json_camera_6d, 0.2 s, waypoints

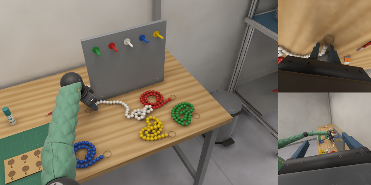R 396 -407 900, -95 28 -15, -30 -67 68, 110. L -221 64 1174, 25 50 83, -77 -42 48, 32. Camera 859, -3 -73 -68
{"right": {"position": [0.396, -0.407, 0.900], "rotation": [-0.089, -0.693, -0.715, -0.302, -0.665, 0.683], "gripper": 0.110}, "left": {"position": [-0.221, 0.064, 1.174], "rotation": [-0.588, 0.759, -0.279, -0.769, -0.419, 0.482], "gripper": 0.032}}

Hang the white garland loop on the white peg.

{"right": {"position": [0.396, -0.407, 0.900], "rotation": [-0.089, -0.692, -0.716, -0.302, -0.666, 0.682], "gripper": 0.110}, "left": {"position": [-0.220, 0.065, 1.176], "rotation": [-0.589, 0.759, -0.279, -0.770, -0.420, 0.481], "gripper": 0.032}}
